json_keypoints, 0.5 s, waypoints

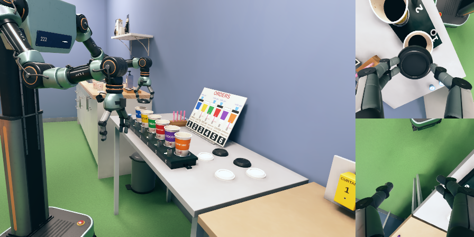R 583 -267 183, 0 0 -100, 19 98 0, 91, tips 0 -55 145, 12 53 147, -12 53 146. L 416 445 187, 0 0 -100, -100 -7 0, 63, tips 0 41 145, 12 -39 147, -12 -39 146. Base. Camera 985 -1016 459, -21 95 -24, 97 24 7
{"right": {"points": [583.2, -266.8, 303.3, 572.8, -321.3, 183.4, 594.0, -212.7, 183.2], "thumb": [0.0, -54.5, 145.4], "index": [11.5, 53.0, 146.7], "middle": [-11.5, 53.4, 146.4]}, "left": {"points": [416.1, 445.3, 307.0, 375.1, 442.6, 186.9, 457.6, 448.4, 187.0], "thumb": [0.0, 40.5, 145.4], "index": [11.5, -39.3, 146.5], "middle": [-11.5, -39.3, 146.2]}, "base": [0.0, 0.0, 0.000]}

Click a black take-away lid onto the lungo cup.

{"right": {"points": [583.5, -266.8, 303.2, 572.9, -321.5, 183.3, 594.2, -212.3, 183.2], "thumb": [0.0, -55.1, 145.3], "index": [11.5, 53.1, 146.6], "middle": [-11.5, 53.7, 146.4]}, "left": {"points": [408.1, 435.4, 299.3, 374.2, 432.4, 179.3, 441.7, 437.2, 179.2], "thumb": [0.0, 32.6, 144.6], "index": [11.5, -33.3, 145.8], "middle": [-11.5, -33.3, 145.9]}, "base": [0.0, 0.1, 0.000]}
